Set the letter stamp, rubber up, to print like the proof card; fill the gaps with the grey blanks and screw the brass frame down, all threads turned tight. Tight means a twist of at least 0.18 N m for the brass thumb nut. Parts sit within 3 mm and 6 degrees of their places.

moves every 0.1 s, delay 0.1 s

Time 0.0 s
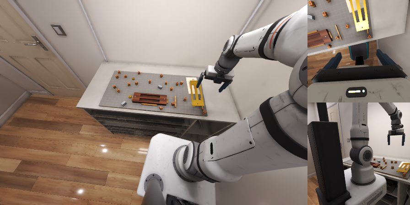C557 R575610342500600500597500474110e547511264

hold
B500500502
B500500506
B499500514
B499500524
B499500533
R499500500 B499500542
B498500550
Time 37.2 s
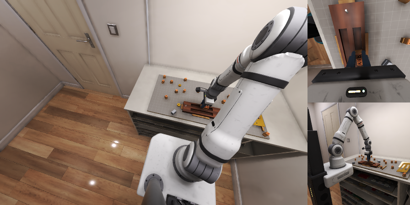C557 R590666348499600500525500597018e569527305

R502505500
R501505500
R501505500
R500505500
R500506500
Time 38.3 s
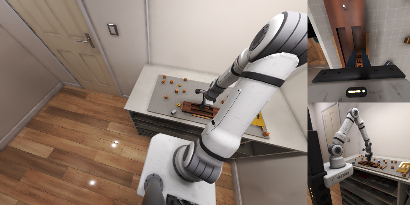C557 R591670347499600500525500597024e571530308

hold
R500498500
R500496500
R500492500
R500488500
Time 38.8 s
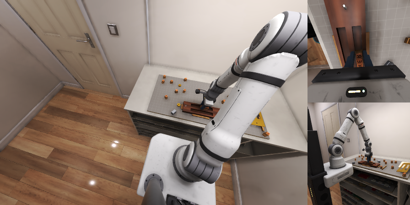C557 R591669347499600500525500597026e571529307

R496486502500499500506
R490487504500497500500
R479490508499494500500
R464494514500490500500
R452497519500487500500
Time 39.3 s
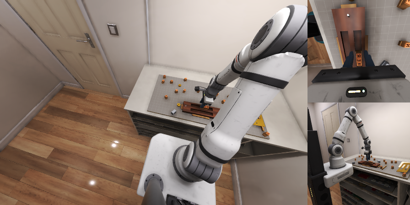C557 R585663350499600500519501598032e564526305

R443499521500484500500
R439500523500482500500
R437500524500482500500
R437500524500482501500
R437500524500482501500
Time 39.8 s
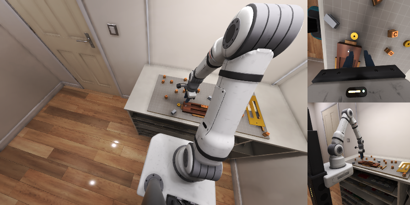C557 R554663362500600499489501599032e548527311

R440501523501483501500
R446502521501485501500
R457504516500487501500
R471506511500491501500
R484507506
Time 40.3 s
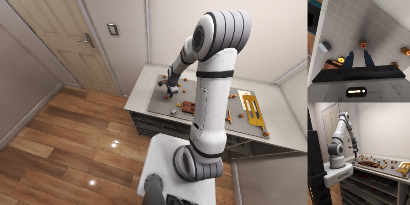C557 R527664372500600499462501593032e535532317

R493505503500498500500
R499504501500499500500
hold
R500501500
hold
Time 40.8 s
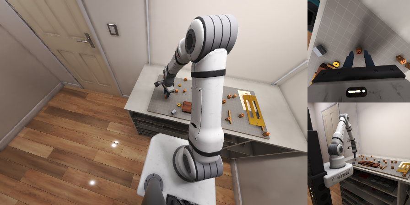C557 R525666373500600499460501592032e534533318

R500500500
hold
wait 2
R500502500
R500504500
R500507499
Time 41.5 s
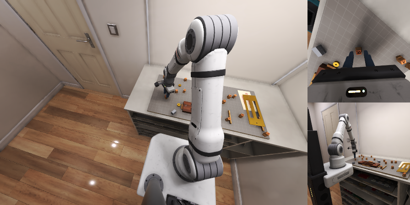C557 R525667373500600499460500592032e534534319

R500510499
R501511499
R501511500
R500508500
R500505500
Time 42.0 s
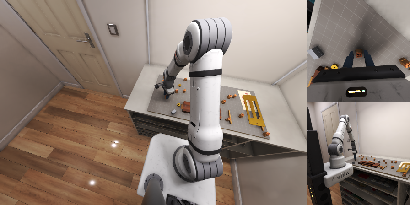C557 R525672373500600499460500592032e533536322

R500503500
R500501500
hold
R500499500500500500468
hold
R500500500
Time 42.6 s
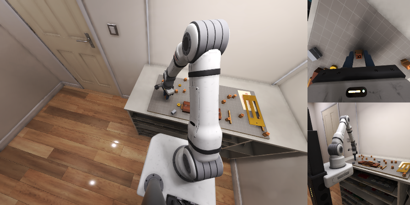C557 R525673373500600499460500592032e533537323

hold
hold
hold
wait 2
R500497499
R500493499
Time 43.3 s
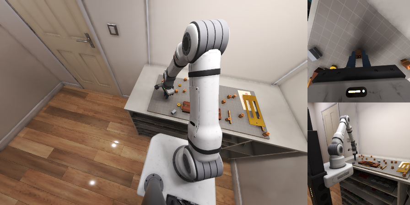C557 R525673373500600499460500592018e533537322

R500487500
R500482500
R503478499500501500500
R507477497500502500500
R517480493500505500500
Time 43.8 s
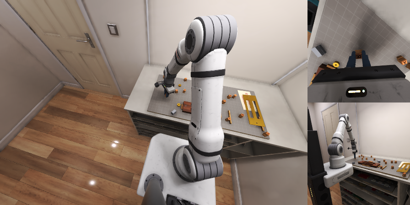C557 R526665373500600500461500592018e535531316

R529485488500509500500
R543492483500514500500
R553497479500517500500
R559499477500518500500
R561500476500519499500
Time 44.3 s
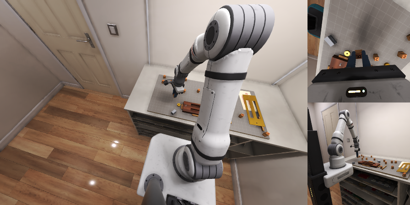C557 R545659365499600500482500598018e547525309

R562500476499519499500
R561500476499519499500
R557500478500518499500
R551501480500516499500
R538504485499512499500
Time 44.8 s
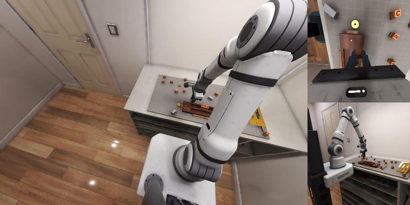C557 R576659352499600500516500599018e561524303

R525508490499508499500
R513511496
R505512499500501500500
R501510500
R500507500
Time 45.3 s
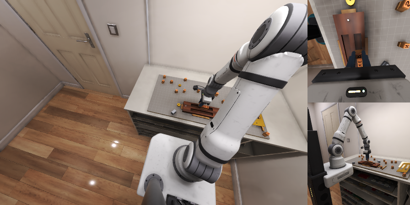C557 R586664349499600499525501597018e566526305

R499504500
hold
hold
R500500500
hold
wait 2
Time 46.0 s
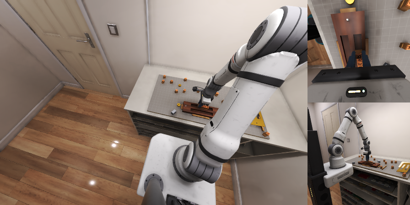C557 R585666349499600499525501597018e567527306

R501501499
R502502499
R503504499
R502505500
R501505500
R500505500
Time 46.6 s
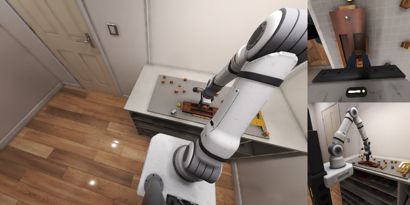C557 R586668349499600499525501597018e568528307

R500506500
R500506500
R500504500
R500502500
hold
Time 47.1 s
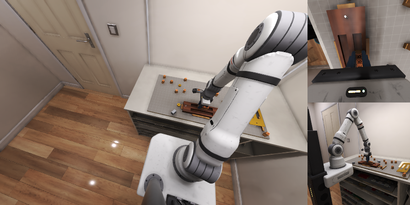C557 R586670349499600500525501597018e569529309

hold
R500500500
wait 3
R500500500500500500510
R500500500500500500508
hold
hold
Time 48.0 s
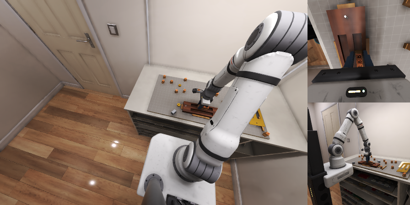C557 R586670349499600499525501597026e568529309

R500499500
R500498500
R500495500
R500490499
R499487501500501500506
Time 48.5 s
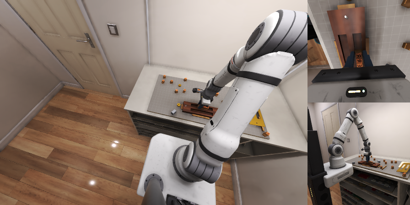C557 R586669349499600499525501597026e568529308

R495486505
R489488512500502500500
R479492522500504500500
R470496531500507500500
R462499540500508500500
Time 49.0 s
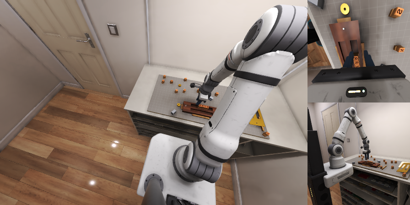C557 R578663357500600500532501595032e562527308

R457500544500509500500
R455500546501509500500
R454500547501510501500
R455500547500510501500
R455500547500509500500
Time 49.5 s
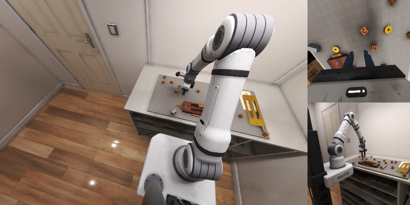C557 R555663381500600499547501588032e550534321

R455500547501509500500
R455500546501510501500
R456500546500510501500
R457500545500509500500
R462502540501508500500
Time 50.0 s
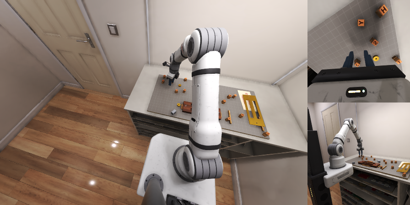C557 R532663406500600499562501579032e538547333

R469503532501506501500
R480505521501504501500
R488507512
R495506505500501500500
R499504502
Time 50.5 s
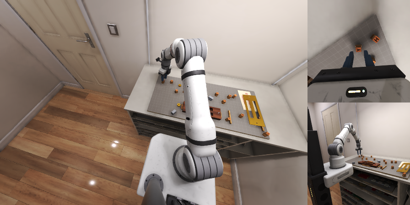C557 R522666416500600499567501574032e533556339

R500502500
hold
hold
R500500500
hold
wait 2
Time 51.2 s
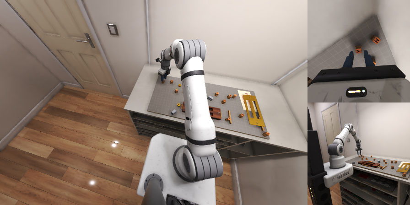C557 R522667416500600499567501574032e533557340

R500501500
R500504500
R500507500
R499510500
R499512500500499500500
R500512500
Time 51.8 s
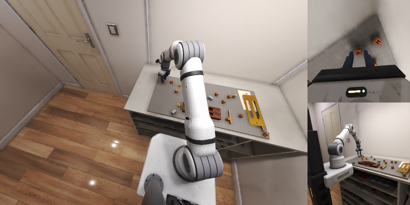C557 R522671416500600499567501575032e532559341

R500509500
R500505500
hold
hold
R500500499500500500468
hold
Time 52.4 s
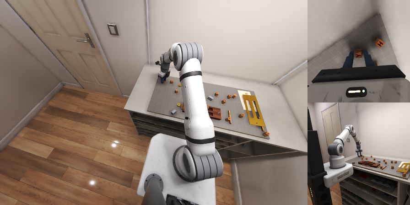C557 R522673416500600499566501575032e532561342

hold
hold
hold
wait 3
R500496500
R500492500
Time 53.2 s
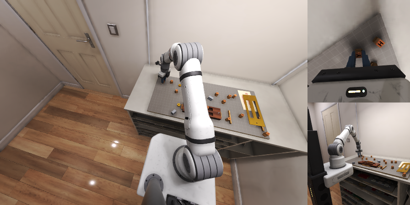C557 R522673416500600499566501575018e532560342

R500486500
R501480500
R503476497500503500500
R506477493500508500500
R513481485500518500500
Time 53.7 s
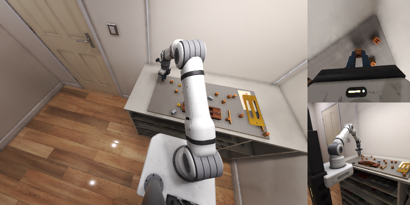C557 R522664416499600500569501573018e533554338

R522487475500528500500
R531493466500539500500
R537497459499547500500
R540499456499551500500
R541500455499552500500
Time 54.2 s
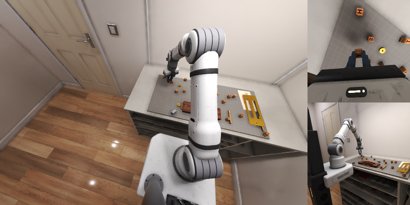C557 R537660400499600500599501517018e542540327

R541500455500552500500
R540500455500552500500
R540499455499552500500
R540499455499552500500
R541500455499552500500
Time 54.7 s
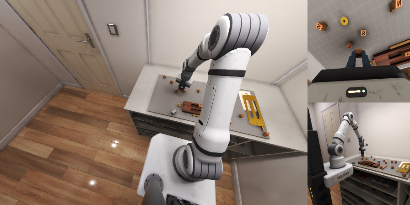C557 R556660378499600500577501437018e550531317

R540500455499552499500
R538500457499550499500
R535501461499545500500
R527504470500535500500
R518507480500524499500
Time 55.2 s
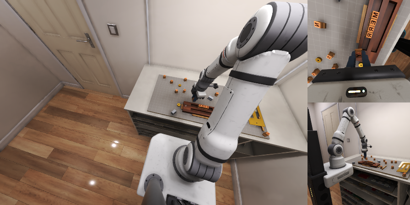C557 R577660354499600500491500400018e562524304

R509510490499512499500
R504512497499505500500
R501511499500501500500
R500507500
R500503500
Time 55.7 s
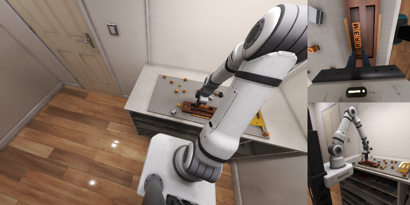C557 R581665350499600500474499403018e564526306

R500502500
hold
hold
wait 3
R500501500
R502502499
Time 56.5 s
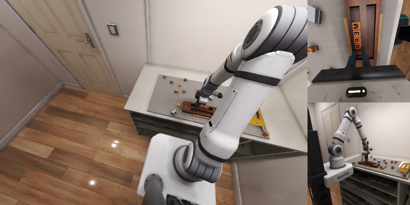C557 R581666350500600500475500403018e564527307

R503504499
R502505499
R501505500
R500505500
R500506500
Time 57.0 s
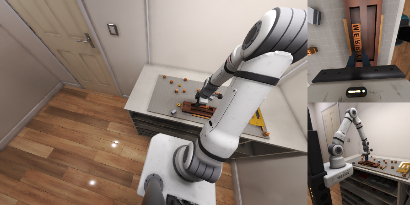C557 R582668350500600500475500403018e566528309

R500506500
R500505500
hold
hold
R500500500
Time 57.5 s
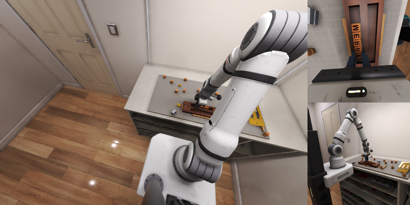C557 R582670350500600500475500403018e566529310

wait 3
R500500500500500500510
R500500500500500500508
hold
hold
R500499500
R500497500
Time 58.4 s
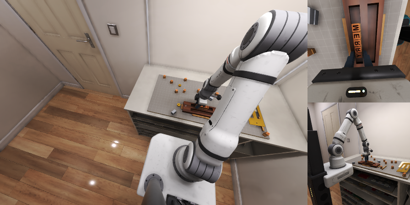C557 R582670350500600500475500403026e566529310

R500494499
R500489499
R499486501500498500506
R496485505500492500500
R491488511500484500500
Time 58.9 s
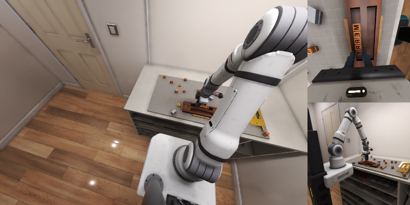C557 R581665351500600500479500402031e564526306

R483493520500472500500
R476497528500462500500
R472499533500454500500
R470500535500450500500
R469500535500448500500
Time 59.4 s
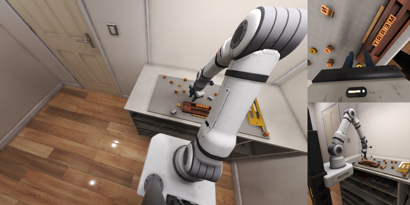C557 R569663365500600500547500412032e557529312

R468500536500447501500
R468500536500447501500
R469500535500449500500
R472501532501453500500
R477502527501460501500
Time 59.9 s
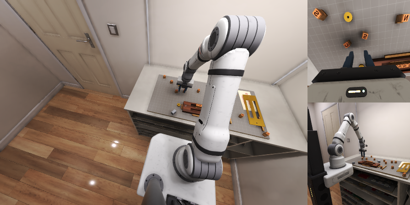C557 R554663382500600499597500477032e550534320

R484505519500472501500
R490507511500483500500
R495507505
R499504502501498500500
R500502500
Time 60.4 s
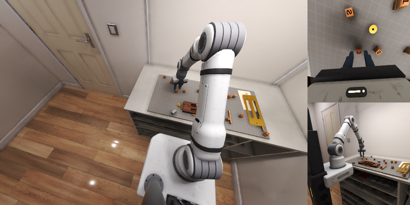C557 R548666389500600500599500514032e546539326

R500501499
R500501500500500500500
hold
hold
hold
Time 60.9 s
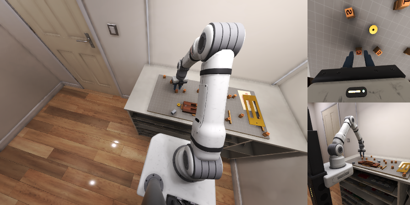C557 R548667389500600500599500514032e546539326

R500501499
R500503500
R500507500500499500500
R500510501
R500512500
R500512500
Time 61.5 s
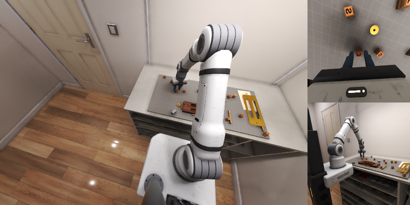C557 R548671389500600500599500515032e547542328

R500509500
R500505500
hold
hold
R500500500500500500468
hold
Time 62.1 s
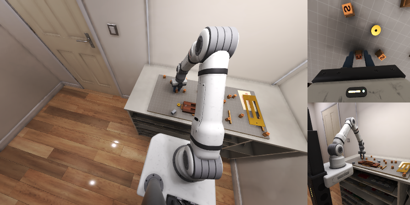C557 R548673389500600500599500515032e547543330

hold
hold
hold
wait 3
R500497500
R500493500
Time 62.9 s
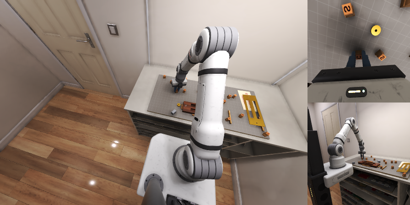C557 R548673389500600500599500515018e547543330

R500486500
R501481499
R502477498500498500500
R505477494500496500500
R514480487500492500500
